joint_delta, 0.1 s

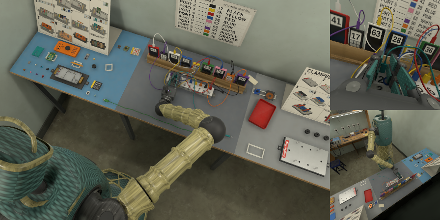R joints 86 21 43 93 -25 76 140, 890 -40 874, 99 16 0, 16 -99 0, 20. Torso joints 744. Base. Camera 183 -371 2242, 33 19 -93, 51 -86 0

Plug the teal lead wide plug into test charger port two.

R500500500499500499501510 B500500500
